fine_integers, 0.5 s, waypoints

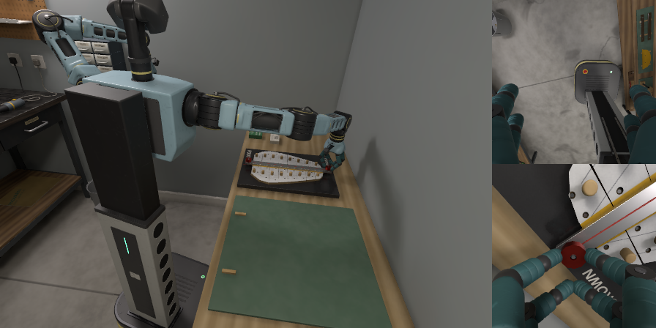R 458 -623 59, 8 -2 -100, 36 93 1, 20, tips 18 -19 131, 19 18 131, -19 5 127, -19 -6 127. L 343 227 293, 0 0 -100, 0 -100 0, 112, tips 19 66 131, 19 -66 131, -19 -66 131, -19 66 131. Base. Camera -622 -590 678, 80 27 -54, 35 -93 5
45821,-62327,5911,5555,30076,-134,2014,1835,-1854,13072,1857,1780,13095,-1857,518,12662,-1857,-648,12709,34251,22702,29297,-31408,-22,24,11170,1857,6612,13103,1857,-6614,13101,-1857,-6614,13101,-1857,6615,13100,0,0,0

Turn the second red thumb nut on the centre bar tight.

44178,-63495,5875,21527,22037,-939,629,1857,-472,12575,1857,-485,12100,-1857,-320,12256,-1857,213,12306,34214,22789,29289,-31417,-30,9,11170,1857,6612,13103,1857,-6614,13101,-1857,-6614,13101,-1857,6615,13100,-4,-12,4
